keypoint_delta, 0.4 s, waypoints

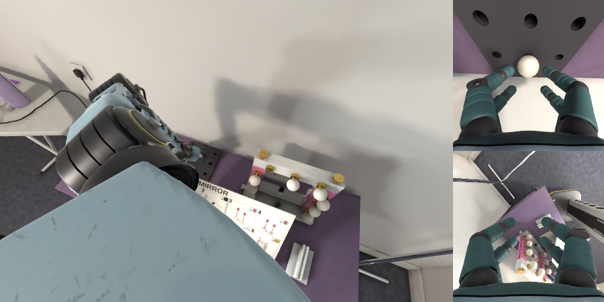R 484 418 -24, 0 100 -1, -84 0 -54, 39, tips 18 -27 131, 19 28 131, -19 27 131, -19 -27 131. L -141 788 513, 17 85 50, -95 0 32, 42, tips 19 29 131, 19 -29 131, -19 -29 131, -19 29 131. Base. Head 52 56. Camera 1602, 0 83 56, 100 0 0

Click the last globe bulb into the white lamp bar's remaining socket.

R500500500496500498504500503t500500500i500500500m500500500r500500500 L500530498494500502503500499t500499500i500500500m500500500r500500500 B500500500 E499500
